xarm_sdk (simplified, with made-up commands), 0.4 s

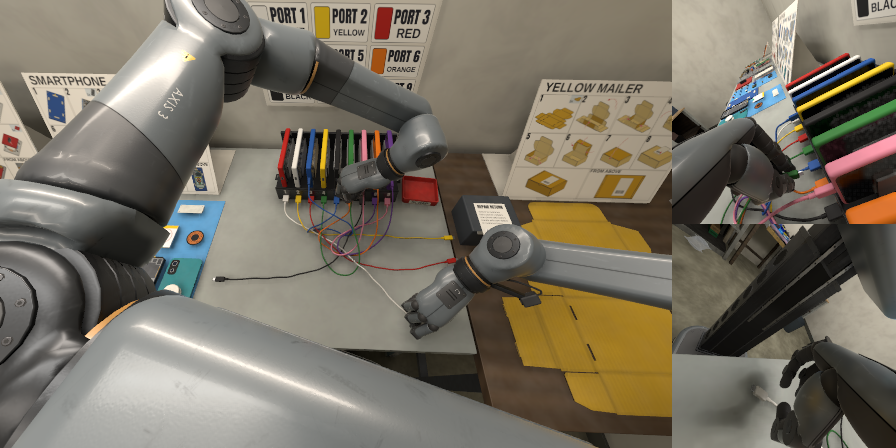R 288 -103 35, 9 23 -97, -87 50 4, 8, tips 17 30 107, 25 64 110, 6 44 75, -13 40 66. L 507 108 92, 13 11 -99, 40 -91 -4, 0, tips 15 -38 124, 24 -54 126, 6 -51 123, -14 -43 56. Base. Head 18 58. Camera 116 22 577, 51 17 -84, 31 -95 0
right.set_servo_cartesian([288.1, -103.5, 34.8, 177.6, 14.1, -120.5])
right.set_gripper_position(69)
right.move_thumb(17.0, 29.6, 107.2)
right.move_index(25.5, 64.0, 109.5)
right.move_middle(5.6, 43.7, 75.3)
right.move_ring(-13.1, 39.9, 66.3)
left.set_servo_cartesian([506.9, 108.2, 91.7, -177.4, -9.4, 23.3])
left.set_gripper_position(0)
left.move_thumb(14.6, -38.3, 123.8)
left.move_index(24.0, -53.8, 125.9)
left.move_middle(5.6, -51.1, 123.4)
left.move_ring(-13.6, -43.2, 56.0)
base.move(0.0, 0.0, 0.0)
head.move(18.2, 57.6)

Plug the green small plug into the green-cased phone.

right.set_servo_cartesian([287.2, -103.9, 24.0, 177.7, 14.2, -120.3])
right.set_gripper_position(70)
right.move_thumb(16.9, 29.6, 107.2)
right.move_index(25.8, 64.1, 109.5)
right.move_middle(5.6, 43.8, 75.7)
right.move_ring(-13.3, 40.0, 65.6)
left.set_servo_cartesian([507.0, 108.3, 91.6, -177.4, -9.4, 23.3])
left.move_thumb(19.8, -62.3, 114.2)
left.move_index(23.1, -37.6, 119.9)
left.move_middle(5.6, -43.0, 119.1)
left.move_ring(-13.5, -43.2, 55.9)
head.move(18.3, 57.6)
